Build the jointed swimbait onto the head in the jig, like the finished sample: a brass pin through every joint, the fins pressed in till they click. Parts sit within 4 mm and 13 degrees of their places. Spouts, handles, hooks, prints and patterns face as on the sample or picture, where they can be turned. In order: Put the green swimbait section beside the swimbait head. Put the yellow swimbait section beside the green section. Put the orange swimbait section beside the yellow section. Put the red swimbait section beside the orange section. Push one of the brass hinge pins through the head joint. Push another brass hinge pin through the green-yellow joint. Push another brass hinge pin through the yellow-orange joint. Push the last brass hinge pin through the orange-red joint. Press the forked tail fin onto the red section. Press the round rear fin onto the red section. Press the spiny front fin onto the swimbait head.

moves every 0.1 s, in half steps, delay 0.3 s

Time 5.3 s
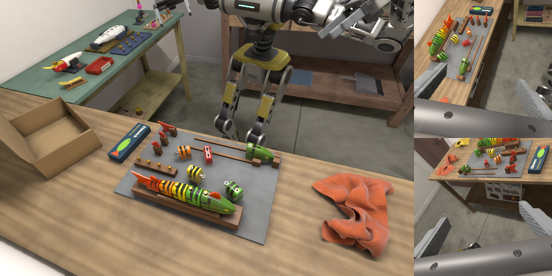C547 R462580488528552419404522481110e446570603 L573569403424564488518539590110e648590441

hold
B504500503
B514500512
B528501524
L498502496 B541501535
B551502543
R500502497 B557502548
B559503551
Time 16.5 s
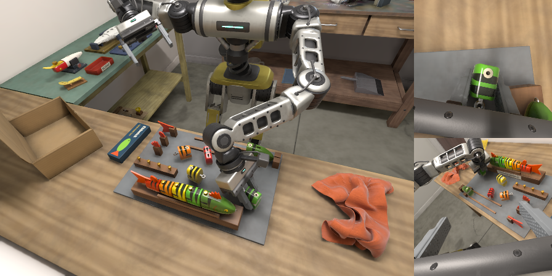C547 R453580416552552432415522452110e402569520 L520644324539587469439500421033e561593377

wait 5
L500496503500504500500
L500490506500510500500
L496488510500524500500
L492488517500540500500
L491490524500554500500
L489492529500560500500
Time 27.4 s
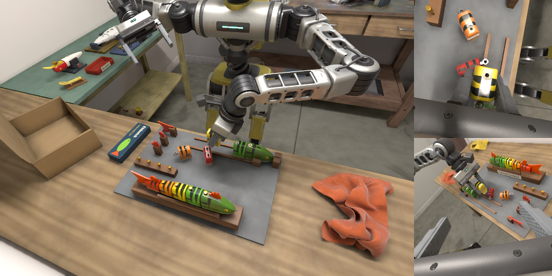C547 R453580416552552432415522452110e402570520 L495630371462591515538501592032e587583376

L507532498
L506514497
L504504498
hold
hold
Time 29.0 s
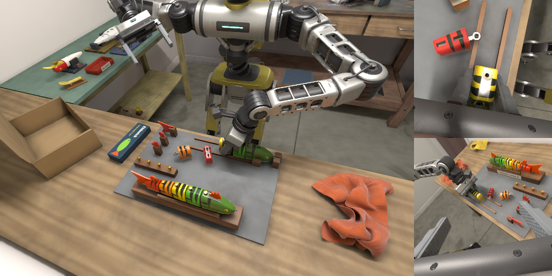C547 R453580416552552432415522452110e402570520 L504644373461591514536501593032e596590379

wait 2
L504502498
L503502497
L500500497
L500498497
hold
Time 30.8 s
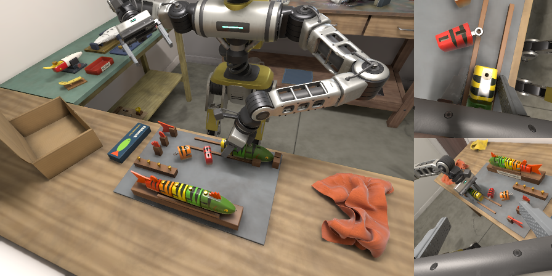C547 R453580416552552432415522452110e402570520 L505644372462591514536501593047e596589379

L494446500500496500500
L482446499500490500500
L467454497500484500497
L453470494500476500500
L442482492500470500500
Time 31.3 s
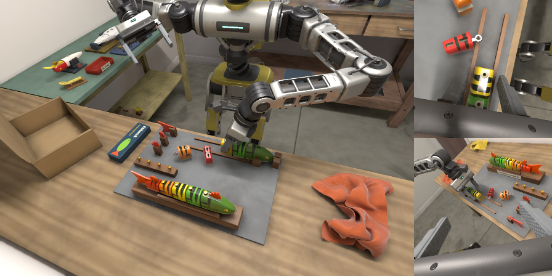C547 R453580416552552432415522452110e402570520 L504635372462591513535501594047e596586379

L436486492501466501500
L435486493500466500500e443482490
L438486493500466500500e439476492
Re500500500 L438486493500466500500e440482496
L439490492500468500500
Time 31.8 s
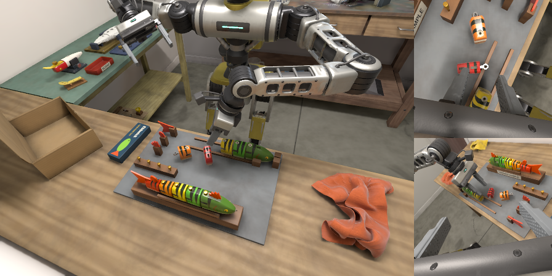C547 R453580416552552432415522452110e402570520 L491627370459591505512500599044e585582376

L442494492500470500500
L456506494500476500500
L469516495499482501500
L483522498499490501500
L496520499
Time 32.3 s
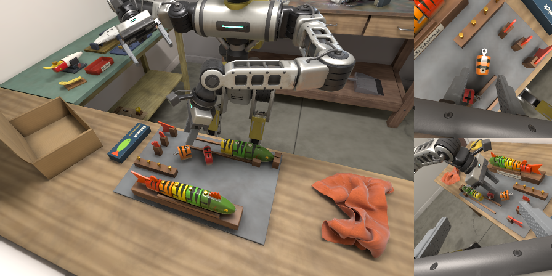C547 R453580416552552432415522452110e402570520 L474624368461592492481500598044e568577375

L500512500
hold
hold
hold
L501516501
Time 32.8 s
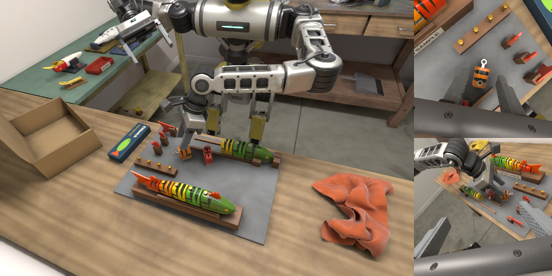C547 R453580416552552432415522452110e402570520 L469629368461591488472500596044e563579375

L501536501
L500556500
L500564500
L500550500
L500528500
L500512500
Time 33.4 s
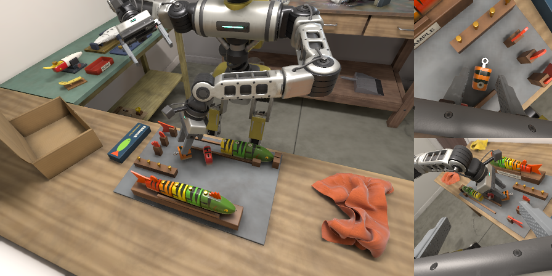C547 R453580416552552432415522452110e402570520 L469636368461591488472500596044e563583375

hold
hold
L500498500500500500460
L500498500500500500460
L500500500500500500472
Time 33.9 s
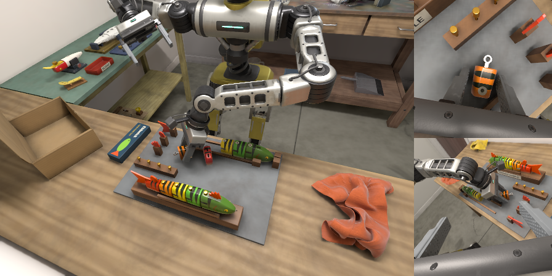C547 R453580416552552432415522452110e402570520 L469644368461591488472500596044e563587376

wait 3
L500490500500498500500
L501482501500494500500
L504474501500482500500
L510472501500466500500
L513476501500450500500
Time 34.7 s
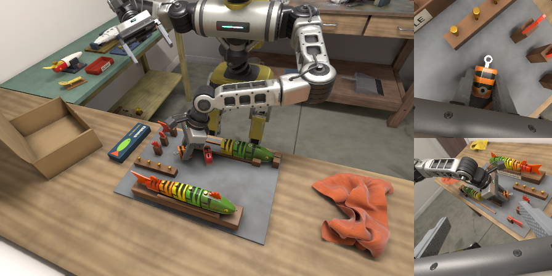C547 R453580416552552432415522452110e402570520 L469643368461591488472500596028e563587376

L516484504500440500500
L517488505500436500500
L520490505500432500500e475486503
L519490507500432500500e470488505
L520490508500432500500e469494506
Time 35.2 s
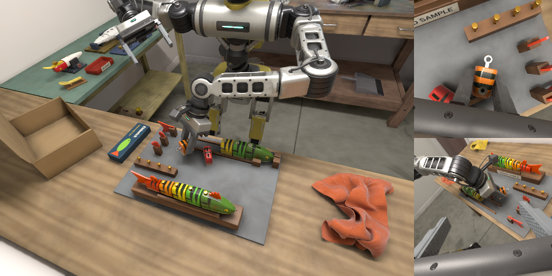C547 R453580416552552432415522452110e402570520 L472637369468591475439500579028e562583376

L521488507500432500500e472494506
L520488508500432500500
L520490508500432500500
L521490509500434500500
L522490512500434500500e473486508
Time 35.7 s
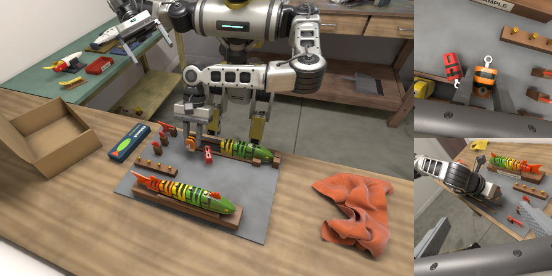C547 R453580416552552432415522452110e402569520 L478634370489591460404500527028e555580377

L520490514500434500500e471464511
L519488512500432500500e472452512
L520488514500432500500e478454512
L520490514500434500500e479456513
L519490515500434500500e485458513
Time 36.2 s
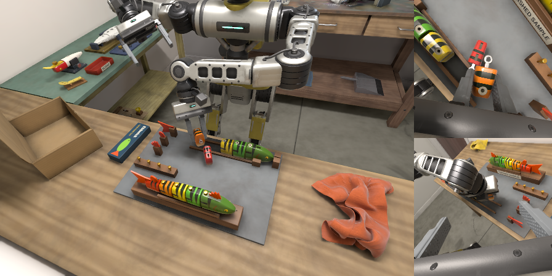C547 R453580416552552432415522452110e402570520 L484631373515591462407500464028e546577380

L517496514500438500500e486468512
L513508512500444500500e492482509
L509532508500462500500e494506503
L506552506500480500500
L507556501500490500500
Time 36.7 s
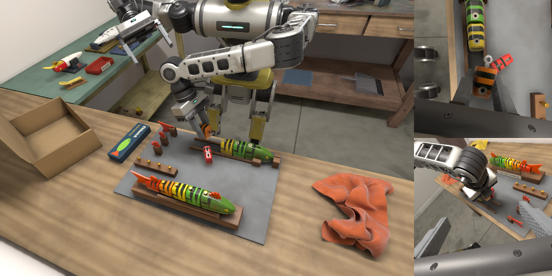C547 R453580416552552432415522452110e402570520 L489629377535591478446500416028e541565383

L507548498
L508532497
L508522494
L508518488
hold
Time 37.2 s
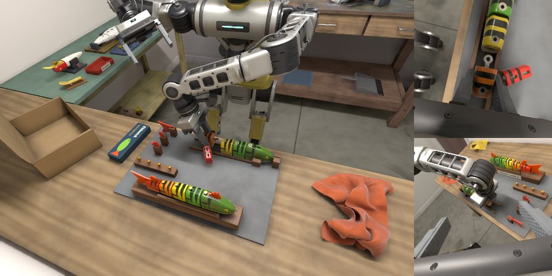C547 R453580416552552432415522452110e402570520 L491640378538591485465500406028e539570383

hold
hold
hold
hold
L504504496
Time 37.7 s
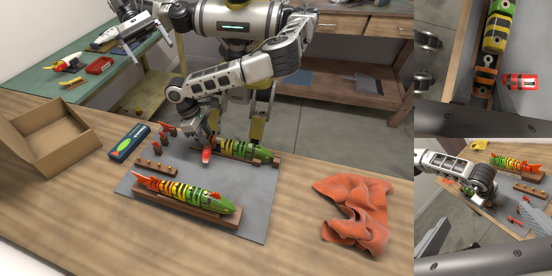C547 R453580416552552432415522452110e402570520 L492643378538591485465500406028e540571383

L510506493
L518506490
L522502488
L521502492
L517502494
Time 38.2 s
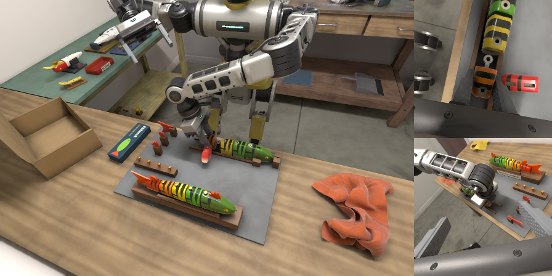C547 R453580416552552432415522452110e402570520 L493643377538591485465500407028e541571382

hold
hold
L501498499
hold
L500500500500500500516
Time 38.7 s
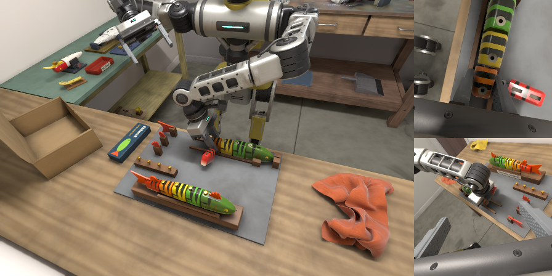C547 R453580416552552432415522452110e402570520 L497644375538591485465500407028e545571380

hold
hold
hold
hold
hold
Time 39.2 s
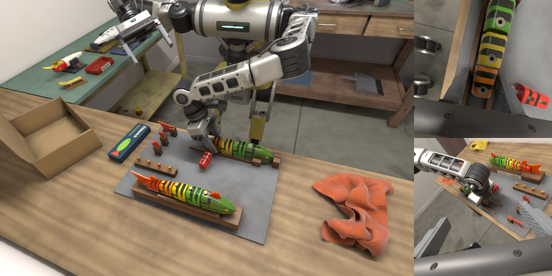C547 R453580416552552432415522452110e402570520 L498644375538591485464500407044e545571380

hold
hold
hold
hold
hold
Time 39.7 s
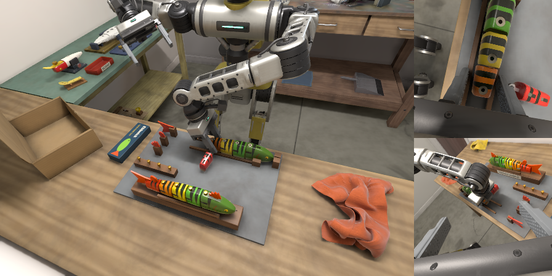C547 R453580416552552432415522452110e402570520 L497644375538591485464500407044e545571380

hold
hold
hold
hold
hold
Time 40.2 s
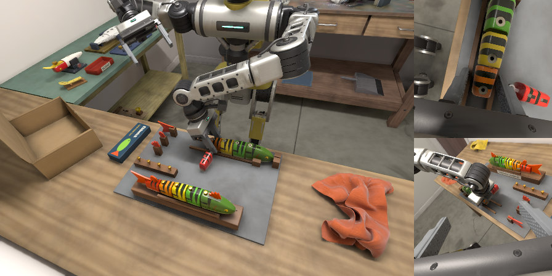C547 R453580416552552432415522452110e402570520 L497644375538591485464500407044e545571380

hold
hold
hold
hold
L500486500
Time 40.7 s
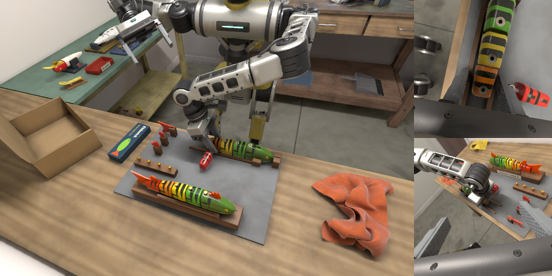C547 R453580416552552432415522452110e402570520 L497644375538591485464500407044e545571380

L500470500500502500500
L499452499500504500500
L498442496500510500500
L497448489500526500500
L494464483499542499496
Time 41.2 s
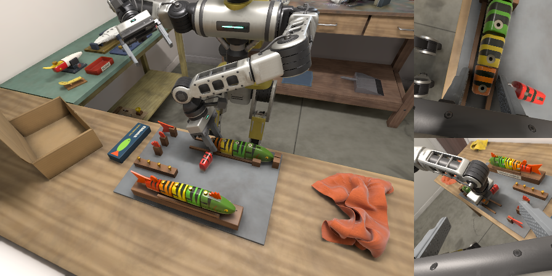C547 R453580416552552432415522452110e402570520 L497640375538591485464500407044e545569380

L491480478497554497500
L489490473497562497500
L489496473497566497500
L488496475497566497500
L488494475497566497500
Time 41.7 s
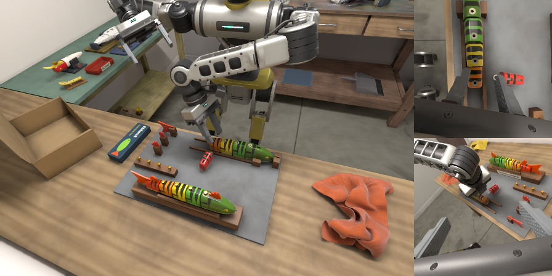C547 R453580416552552432415522452110e402570520 L496629372533591473438500422040e548562381

L485494475499566499500
L484494476497566500500
L485494478497568500500
L487496479497568500500
L485496481496564502500e547496495
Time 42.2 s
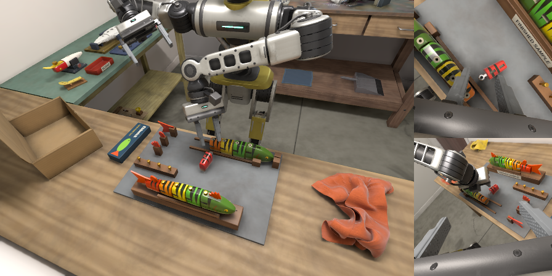C547 R453580416552552432415522452110e402570520 L493627364512589457403500474040e555559379

L485500483496558502500
L488506486497550500500
L494512492500532500500
L498512496500514500500
L499508499500506500500
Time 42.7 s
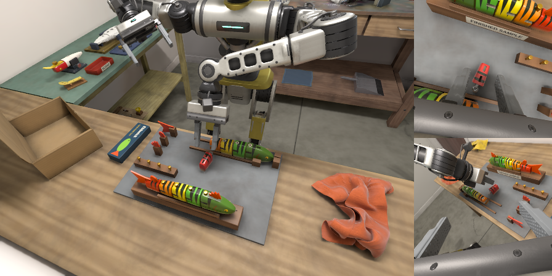C547 R453580416552552432415522452110e402570520 L488626359483588455406500535040e567559377

hold
hold
hold
L500518500
L500536500
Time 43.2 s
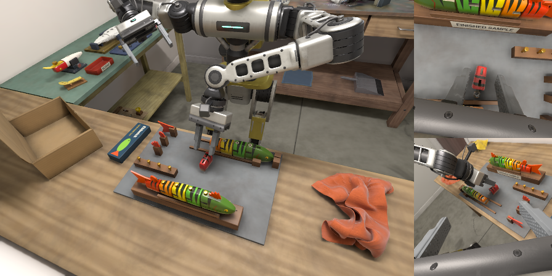C547 R453580416552552432415522452110e402570520 L487629358476588458413500550040e570561377

L500556500
L499562501499498501500
L499550501
L500528500e493512499
L500512500e497500500
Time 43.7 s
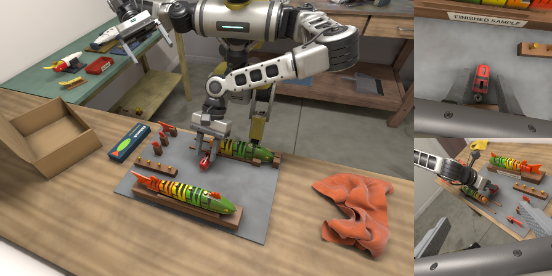C547 R453580416552552432415522452110e402570520 L487638358476588458413500549040e569565376

hold
L500500500
L500500500500500500460
hold
hold
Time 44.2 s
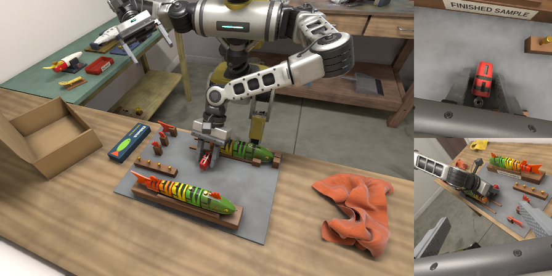C547 R453580416552552432415522452110e402570520 L487644358476587458413500549040e567569375

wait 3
L500490500
L500480500500502500500
L499468504500508500500
L496462510500518500500
L489470520500534500500
